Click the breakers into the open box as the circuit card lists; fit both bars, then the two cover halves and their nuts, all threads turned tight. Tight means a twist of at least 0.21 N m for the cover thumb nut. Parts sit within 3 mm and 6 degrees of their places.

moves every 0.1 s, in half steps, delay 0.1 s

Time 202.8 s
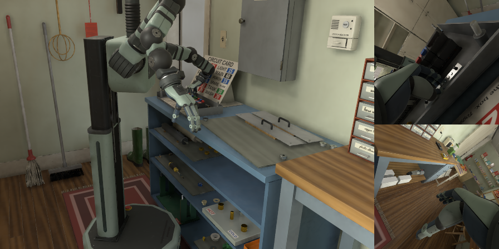C520 R499581476500600500570500428081t513490603i518589604m503590605r489590602e486496545 L510636765499600494591503542009t512474605i520452605m506452606r492464547e503564721

hold
hold
L498504496498500502500t501485496i498506498m499508496r500499500
L498506496t500493498i499503499m500504498
Lt499500500i501500500m500499500r500501500
L498502496500500502500t500501500i501499500r500501500
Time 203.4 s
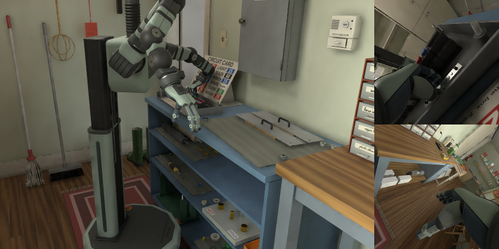C520 R499581476500600500570500428081t513490603i518589604m503590605r489590602e486496545 L510636765499600494591504542010t513474605i520452605m506452606r492464547e503564721

L498494498i500499500m500499500
L498484498t500501500i500499500m500498500
L498470498t500501500i500498500m500497500
L500462498t500502499i500498500
L500458498t500500499m500496499r500501503
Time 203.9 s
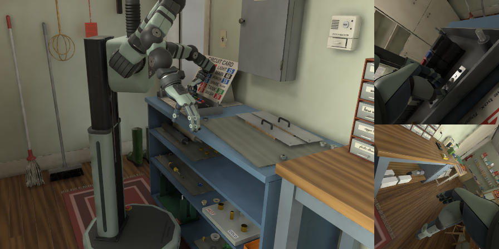C520 R499580476500600500570500428081t513490603i518589604m503590605r489590602e486496545 L510632765498600494591505542014t512476605i521450605m506450606r492465547e504561721

L500454498498500500500t500498499i499498500m500498499r500501504
L498446498r500501505
L498442498r500501505
L500450498r500500505
L498464498t500499500r500500503
